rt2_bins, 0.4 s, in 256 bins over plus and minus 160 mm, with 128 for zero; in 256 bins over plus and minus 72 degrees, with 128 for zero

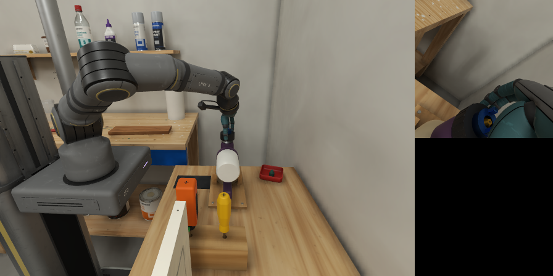R 467 195 211, 0 -2 -100, 20 98 -2, 57, tips 12 4 104, 18 74 105, 3 74 105. Base. Camera 452 -501 486, -8 92 -38, 100 7 -2

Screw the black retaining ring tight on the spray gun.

0 128 128 127 128 128 203 75 128 128 128 128 128 128 128 128 128 128 128 128
